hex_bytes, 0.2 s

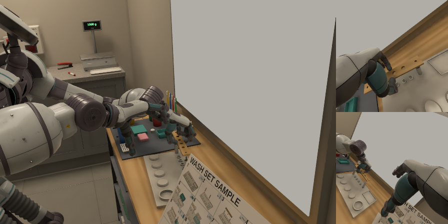R -88 413 887, 34 89 32, 65 -47 60, 119, tips 21 -14 152, 30 130 154, 6 130 155. L 23 644 1264, -1 100 -1, -98 -1 -21, 15, tips 25 -33 134, 27 -81 135, 9 -56 79. Base. Camera 762, -2 36 93, 100 5 0

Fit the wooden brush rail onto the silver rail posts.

8008008008008008000008008008008008008008008008008027F8818800800800FF2800800800800800800800800800800800800
